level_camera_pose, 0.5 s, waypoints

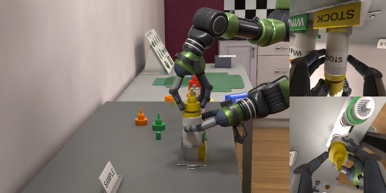R 123 316 1204, 4 100 2, 92 -4 38, 42, tips 0 -30 145, 12 29 146, -12 29 147. L 129 381 1198, -81 37 45, -48 0 -88, 50, tips 0 31 145, 12 -36 146, -12 -36 147. Base. Camera 483, -1 23 97, 100 3 0
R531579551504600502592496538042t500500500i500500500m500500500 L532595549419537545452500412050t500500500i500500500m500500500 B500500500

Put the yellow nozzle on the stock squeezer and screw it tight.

R531579551504600499596496471024t500511497i500491499m500490498 L533595550415537538459500409036t500488497i500511498m500511498 B501499500
